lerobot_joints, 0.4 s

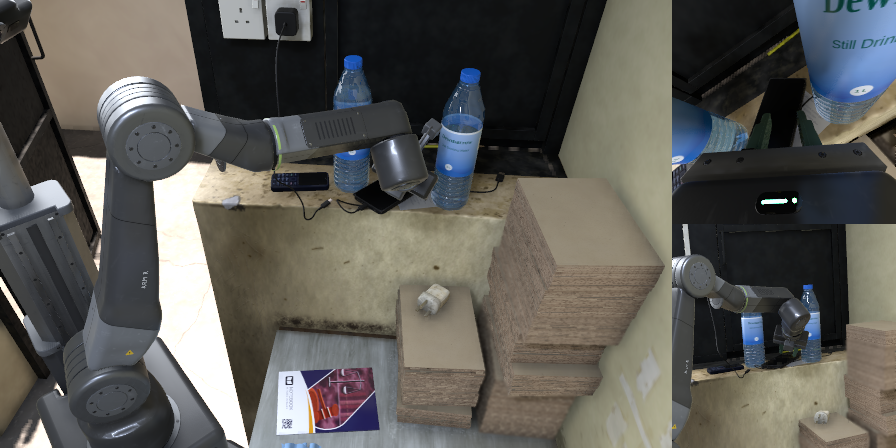R joints -78 28 68 45 55 -45, 109 623 420, -46 61 -64, 88 38 -27, 37. Torso joints 472. Camera 680 -18 1013, -60 48 -64, 63 78 -1
{"j1.pos": -77.9, "j2.pos": 27.9, "j3.pos": 67.9, "j4.pos": 44.6, "j5.pos": 55.5, "j6.pos": -44.9, "grip.pos": 33, "t1.pos": 472.0}

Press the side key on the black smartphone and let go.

{"j1.pos": -79.0, "j2.pos": 29.5, "j3.pos": 67.4, "j4.pos": 44.8, "j5.pos": 50.3, "j6.pos": -37.3, "grip.pos": 31, "t1.pos": 472.0}
